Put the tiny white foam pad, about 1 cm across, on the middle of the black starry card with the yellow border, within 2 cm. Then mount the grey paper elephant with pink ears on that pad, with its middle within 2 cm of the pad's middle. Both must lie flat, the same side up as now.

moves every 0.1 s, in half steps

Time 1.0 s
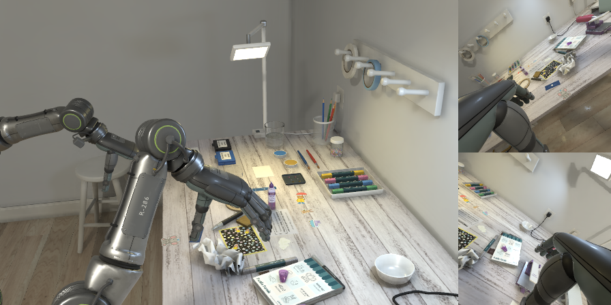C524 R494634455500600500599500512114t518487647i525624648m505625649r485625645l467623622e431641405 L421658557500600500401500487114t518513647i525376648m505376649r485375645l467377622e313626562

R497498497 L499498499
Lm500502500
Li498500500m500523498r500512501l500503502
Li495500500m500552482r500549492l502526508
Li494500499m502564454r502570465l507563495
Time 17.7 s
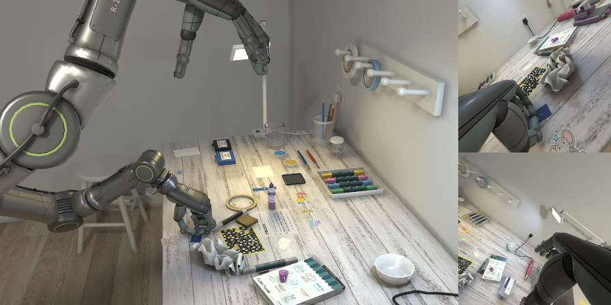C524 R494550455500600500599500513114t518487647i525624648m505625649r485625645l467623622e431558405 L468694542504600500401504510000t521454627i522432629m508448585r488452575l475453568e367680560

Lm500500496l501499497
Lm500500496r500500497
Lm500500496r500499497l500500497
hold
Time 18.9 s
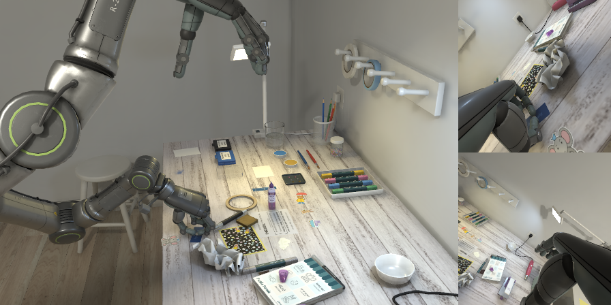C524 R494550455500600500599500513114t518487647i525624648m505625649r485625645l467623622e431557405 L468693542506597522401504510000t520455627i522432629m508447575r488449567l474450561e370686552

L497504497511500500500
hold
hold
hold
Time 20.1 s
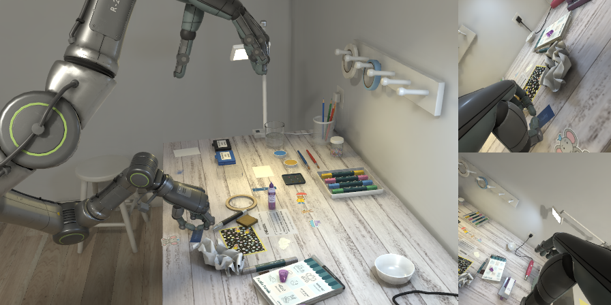C524 R494550455500600500599500513114t518487647i525624648m505625649r485625645l467623622e431558405 L468689543506596527401504510000t522455628i522432629m508446575r488449566l474450560e373685552

hold
L513472493
L533450487497498500500
L564438479494498500500
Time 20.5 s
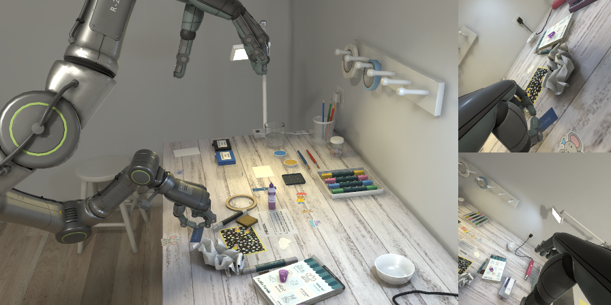C524 R494550455500600500599500513114t518487647i525624648m505625649r485625645l467623622e431558405 L469687542506596527401504510000t521455628i522432629m508446575r488449566l474450560e377683552

L586446474493496501500
L605464469493496501500
L612482468492496500500
L605512469492496500500
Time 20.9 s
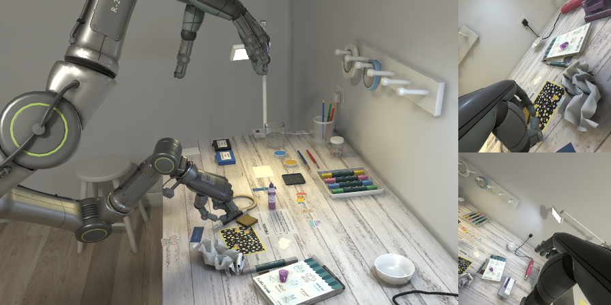C524 R494550455500600500599500513114t518487647i525624648m505625649r485625645l467623622e431558405 L487679537504598521400503508000t521455628i522432629m508446575r488449566l474450560e395678543

L589538474493496499500
L560558481496498499500
L534564489
L511556494
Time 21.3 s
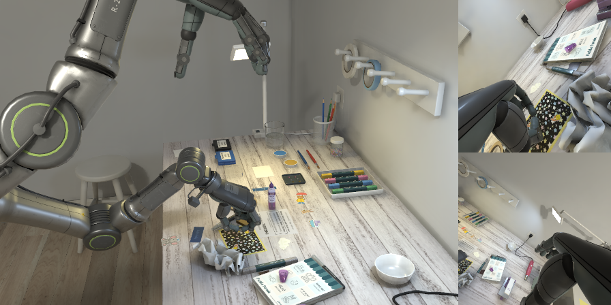C524 R494550455500600500599500513114t518487647i525624648m505625649r485625645l467623622e431558405 L500687533503598517400502506000t521455628i522432629m508446575r488449566l474450560e402679534

L501542499
L499524499
hold
hold
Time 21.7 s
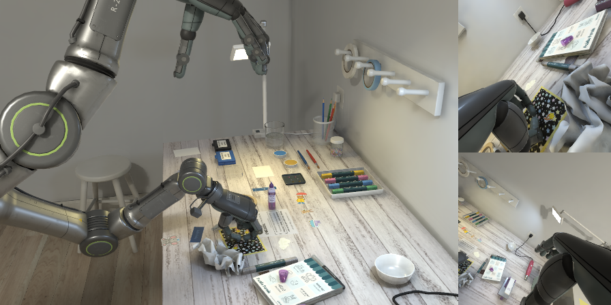C524 R494550455500600500599500513114t518487647i525624648m505625649r485625645l467623622e431558405 L500693533504598518400503506000t521455628i522432629m508446575r488449566l474450560e400682532

hold
hold
Lt500497499i500503499
Lt500499500i500501500
L497496497t500501500i500499500
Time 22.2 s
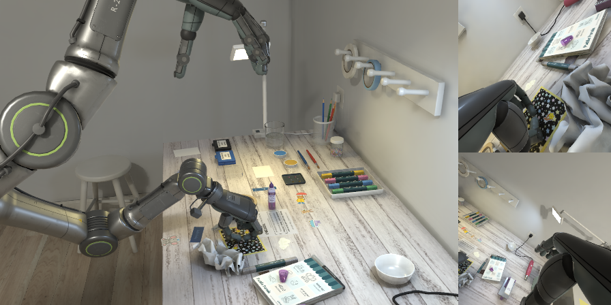C524 R494550455500600500599500513114t518487647i525624648m505625649r485625645l467623622e431558405 L500693533504598518400503506000t521455628i522432629m508446575r488449566l474450560e399682532

hold
Lt500502500i500498500
Lt500504500i500497500m500501505r500502504l501502504
L499498499m500501507l500502504
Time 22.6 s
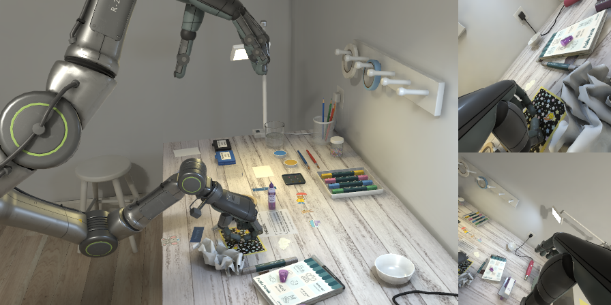C524 R494550455500600500599500513114t518487647i525624648m505625649r485625645l467623622e431557405 L500693533504598518400503506001t521457628i522430629m508447575r488450567l474451561e399682532

Li499498500m500500507r500502508l501502507
L499494499t499502500m500500507
L499482499m500501506r500501503l500500504
L497466500497500497500m500500503r500500502l500500502
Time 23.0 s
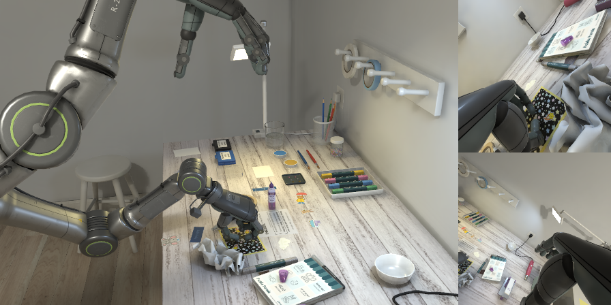C524 R494550455500600500599500513114t518487647i525624648m505625649r485625645l467623622e431558405 L500693533504598518400503506004t521460628i521428629m508448584r488452574l474453568e400682532

L493444501489500494500m500500503r500500502l500500502
L489430503480500489500
L482420504473500484500r500500503
L477424503472500486500l501501501
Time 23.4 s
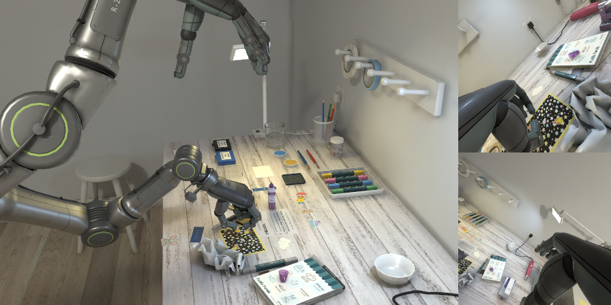C524 R494550455500600500599500513114t518487647i525624648m505625649r485625645l467623622e431558405 L499684533508599511400508505005t520460628i521428629m508448588r488452576l474453570e398677540

L482446501479500490500
hold
hold
hold
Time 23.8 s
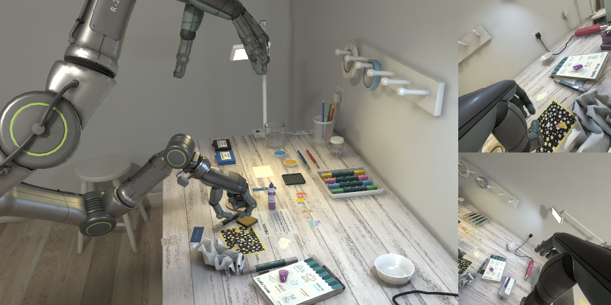C524 R494550455500600500599500513114t518487647i525624648m505625649r485625645l467623622e431558405 L497675533514599499401514504005t520461628i521428629m508448588r488452578l475454571e396674546

hold
hold
hold
Lt505498501i499496503m499500502
Lt529484502i497479511m499498520r500501506l500500502
